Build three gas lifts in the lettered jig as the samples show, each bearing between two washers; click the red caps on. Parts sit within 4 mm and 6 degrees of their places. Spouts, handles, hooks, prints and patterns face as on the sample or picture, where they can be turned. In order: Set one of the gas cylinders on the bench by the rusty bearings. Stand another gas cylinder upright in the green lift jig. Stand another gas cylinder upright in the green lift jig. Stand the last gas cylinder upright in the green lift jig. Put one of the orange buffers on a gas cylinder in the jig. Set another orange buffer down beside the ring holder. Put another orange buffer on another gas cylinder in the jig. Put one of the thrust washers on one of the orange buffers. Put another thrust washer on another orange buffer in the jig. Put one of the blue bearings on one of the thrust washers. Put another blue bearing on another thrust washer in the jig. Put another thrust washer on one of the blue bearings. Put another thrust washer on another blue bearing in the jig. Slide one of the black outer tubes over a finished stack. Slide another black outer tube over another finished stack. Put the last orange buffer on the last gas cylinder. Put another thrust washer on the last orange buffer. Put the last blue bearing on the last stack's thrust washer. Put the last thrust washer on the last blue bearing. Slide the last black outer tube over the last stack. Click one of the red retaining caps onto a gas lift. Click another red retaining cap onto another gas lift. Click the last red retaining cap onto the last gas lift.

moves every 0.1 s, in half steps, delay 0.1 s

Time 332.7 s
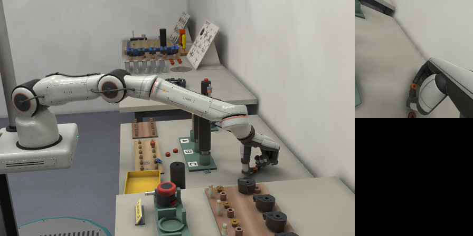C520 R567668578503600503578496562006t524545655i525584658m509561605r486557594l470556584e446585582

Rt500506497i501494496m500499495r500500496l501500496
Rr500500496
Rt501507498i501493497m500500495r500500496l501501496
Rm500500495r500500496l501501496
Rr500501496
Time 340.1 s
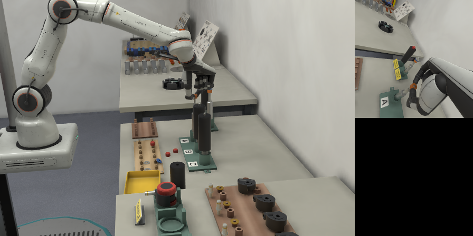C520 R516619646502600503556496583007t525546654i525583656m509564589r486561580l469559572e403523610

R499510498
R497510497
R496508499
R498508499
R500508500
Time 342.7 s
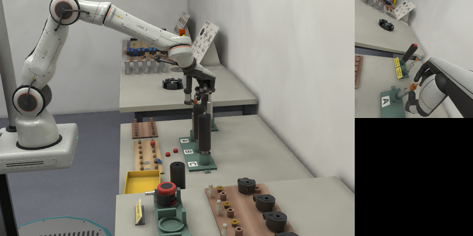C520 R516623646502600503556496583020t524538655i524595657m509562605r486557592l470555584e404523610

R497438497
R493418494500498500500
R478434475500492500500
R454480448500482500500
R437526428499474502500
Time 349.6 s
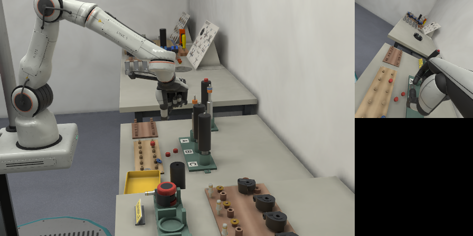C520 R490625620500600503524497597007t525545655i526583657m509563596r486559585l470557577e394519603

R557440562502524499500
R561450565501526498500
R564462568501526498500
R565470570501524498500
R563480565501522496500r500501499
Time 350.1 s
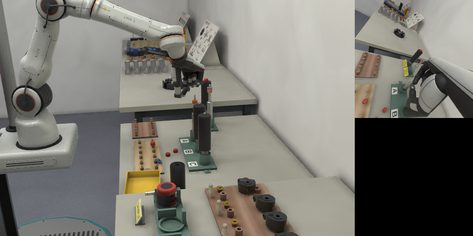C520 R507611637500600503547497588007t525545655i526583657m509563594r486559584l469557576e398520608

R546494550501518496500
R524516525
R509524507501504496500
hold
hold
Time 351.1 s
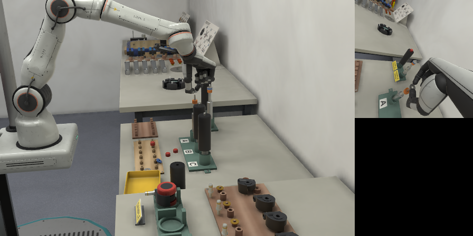C520 R516612646502600503556496583006t525545655i525583657m509562596r486558585l470557577e401522610

hold
R498500499
R498504499
R498506499
R498506499
R498506499
R498506499
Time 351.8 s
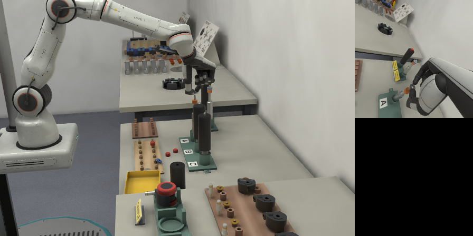C520 R516614646502600503556496583006t525545655i525583657m509562596r486558585l470557577e402522610

R498504499
R498502499
R498502499
R498502499
R498502499
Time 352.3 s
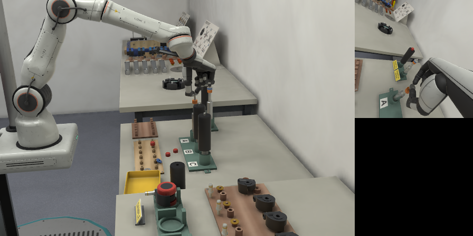C520 R516616646502600503556496583006t525545655i525583657m509562596r486558585l470557577e402522610

hold
R498502499
R498506499
R498510499
R498510499
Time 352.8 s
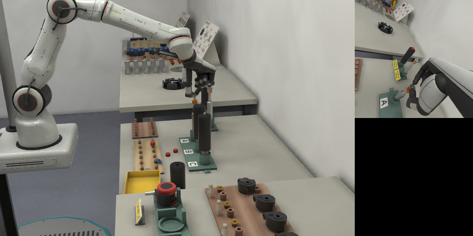C520 R516617646502600503556496583006t525545655i525583657m509562596r486558585l470557577e402522610

R499510498
R499510498
R498510499
R498510499
R498508499
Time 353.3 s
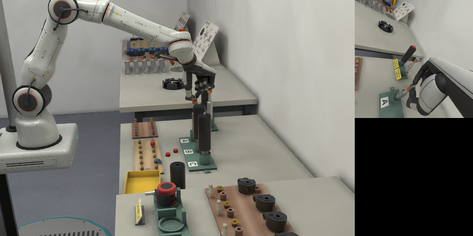C520 R516620646502600503556496583006t525545655i525583657m509562596r486558585l470557577e403523610

hold
hold
Ri501496498l500500501
hold
hold
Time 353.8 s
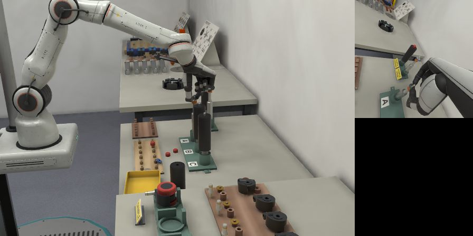C520 R516621646502600503556496583005t525546655i526582657m509562596r486558586l469557578e404523610

Ri501497498
Rt500501500i500499500
R498496499t500499500i500501500
Ri499502500
Rt500498500i499503500
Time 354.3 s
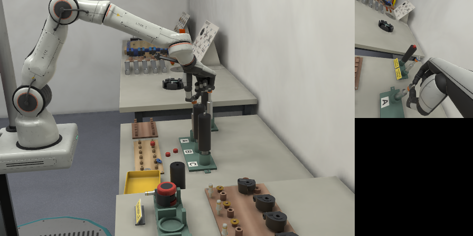C520 R516621646502600503556496583006t525545655i526583657m509562596r486558586l469557578e403523610

Rt500496500i499506500m500500501r500500501l500500501
Rt500491500i499510500m500500503r500500503l501499503
Rt498487502i498514500m500500507r500501504l501498504
Rt495485510i497516507m499500507r500500503l501498504
Rt496486517i497517517r499500503l500500503
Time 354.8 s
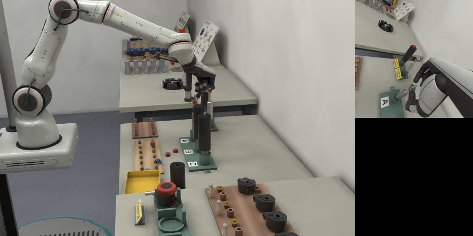C520 R516621646502600503556496583024t524534656i524596657m509562601r486559589l470556581e403523610

Rt502484518i498517519m500500503r499500503l500500502
Rt503490511r500500503l500500502
Rt501496504i500505505m500500501r500499502
hold
Rt498500500r500499501
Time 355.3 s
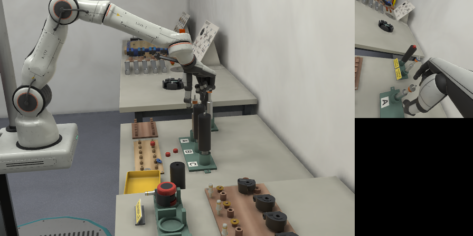C520 R516621646502600503556496583051t523517676i521617678m509562605r486558593l469555585e404523610

Rt499498501
hold
hold
R499496498
R499494498
R498490499
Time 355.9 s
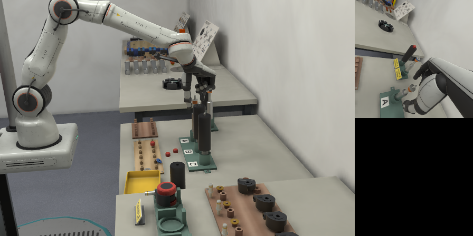C520 R516621646502600503556496583053t521515677i521617678m509562605r486557594l469555585e403523610

R498474499
R496454499
R489436487500502500500
R479432471502508499500
R463458446505516495500
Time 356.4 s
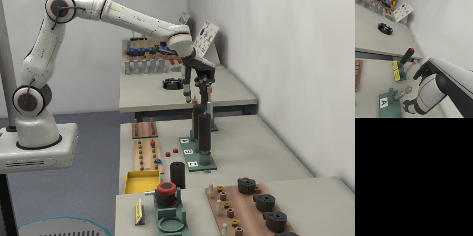C520 R515610644502600503557496582053t521516677i521617678m509562605r486557594l469555585e397520610

R449498423506522493500
R446536418507524491500
R448560425507526491500
R452574433506526493500
R454576435506524493500
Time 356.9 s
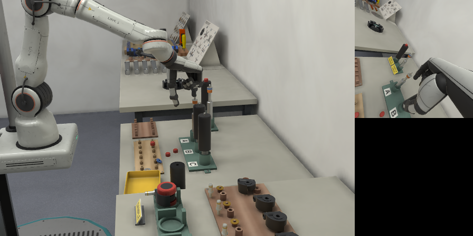C520 R502616626511599508573486567053t521516677i521617678m509562605r486557594l469555585e380515607

R454576435506524493500
R454576435506524493500
R459574441505522495500
R464572450504520495500
R478558469501514496500
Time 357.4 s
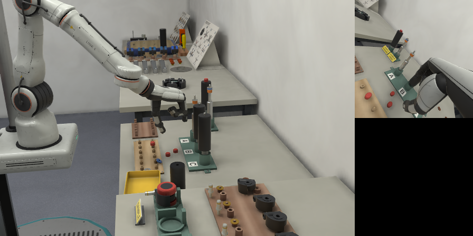C520 R491636609520597512584477549053t521516677i521617678m509562605r486557594l469555585e379515604

R489544487
R497524497
hold
hold
hold
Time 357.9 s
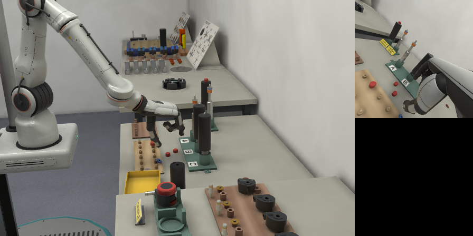C520 R489644606522597511586476545053t521516677i521617678m509562605r486557594l469555585e382515603

hold
hold
hold
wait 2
R500482500499496502500t500504499i500495496
R500464500497490503500t501508494i501489486
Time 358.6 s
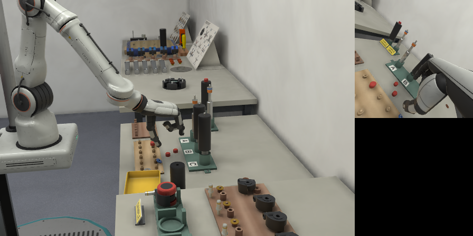C520 R489643607521597511586476546051t521516677i521615678m509562605r486557594l469555585e381515603

R502440501494482507500t501512485i502488481
R502422501492476508500t501510483i502489483
R504408501491474510500t499503491i501496491
R504402501490472512500t501504491i501496497
R502402501490470514500t501506495
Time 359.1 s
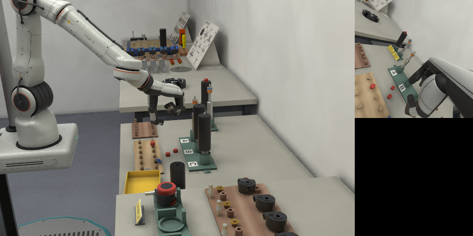C520 R489622607512599507575486565030t522529660i523600656m509562605r486557594l469555585e374514605

R502400501490470514500t501506494
R502408501492472512500t502503498i500499500
R501416502493474510500t501501499
R501438502495482509500t500501500
R502460501496488505500
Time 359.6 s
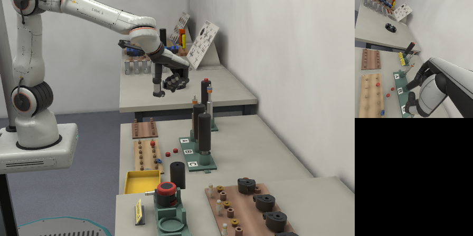C520 R489599607501600500558499581024t524535655i524598656m509562605r486557594l469555585e377514605

R500482500499494504500
hold
hold
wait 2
R499498502
hold
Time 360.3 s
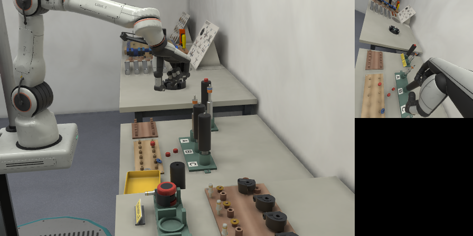C520 R489597607500600500556500583023t524536655i524598656m509562605r486557594l469555585e378515605

hold
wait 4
R498514499502504499500t499494504i499505504
R498532499504510495500t496490513i498511514
R496556499507518491500t497487519i498515521
R496572499510526488500t500486517i499513516
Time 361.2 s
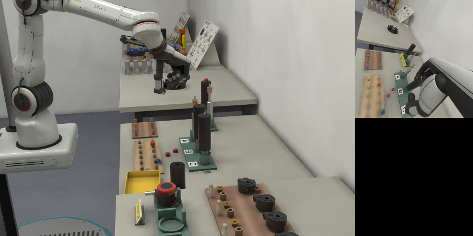C520 R490602607502600502560497580035t521528663i522607667m509562605r486557594l469555585e376514605

R494586498510530488500
R494592498510532486500t501495503i500503501
R494594498510532486500t502499500i500501500
R492594498510532486500t502499500
R492592498510530488500t499499500
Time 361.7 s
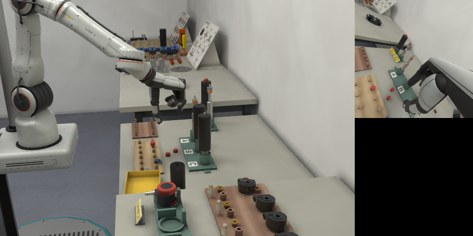C520 R489626607514599510579483559052t523517677i521617678m509562605r486557594l469555585e375514605

R495586496507526490500
R497566497504516493500
R496544499
R498520499
hold
